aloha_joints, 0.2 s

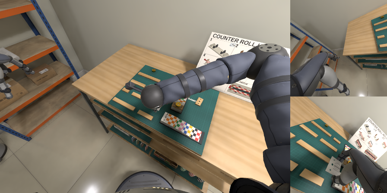R joints 93 23 -108 123 56 -103 135, 449 -89 94, 4 -1 -100, 83 -56 4, 52, tips 14 13 125, 24 79 125, 6 80 125, -10 43 56, -22 42 51. L joints 23 74 10 119 74 -93 25, 449 414 271, 0 0 -100, -100 0 0, 96, tips 15 12 123, 23 -106 124, 6 -106 125, -10 -40 67, -21 -39 60. Torso joints 715. Base. Head -3 51. Camera 126 -4 561, 63 -4 -78, -6 -100 0
[0.396, 1.296, 0.172, 2.078, 1.296, -1.627, 0.442, 1.00, 0.015, 0.012, 0.123, 0.023, -0.106, 0.124, 0.006, -0.106, 0.125, -0.010, -0.040, 0.067, -0.021, -0.039, 0.060, 1.632, 0.403, -1.878, 2.149, 0.975, -1.792, 2.365, 0.54, 0.014, 0.013, 0.125, 0.024, 0.079, 0.125, 0.006, 0.080, 0.125, -0.010, 0.043, 0.056, -0.022, 0.042, 0.051, 0.715, 0.000, 0.000, 0.000, -0.059, 0.891]

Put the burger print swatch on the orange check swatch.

[0.398, 1.297, 0.169, 2.078, 1.296, -1.627, 0.442, 1.00, 0.015, 0.012, 0.123, 0.023, -0.106, 0.124, 0.005, -0.106, 0.125, -0.010, -0.040, 0.066, -0.021, -0.039, 0.060, 1.640, 0.501, -1.913, 2.307, 0.960, -1.821, 2.424, 0.38, 0.015, 0.025, 0.124, 0.024, 0.072, 0.125, 0.006, 0.074, 0.124, -0.010, 0.043, 0.055, -0.022, 0.042, 0.051, 0.715, 0.000, 0.000, 0.000, -0.058, 0.891]
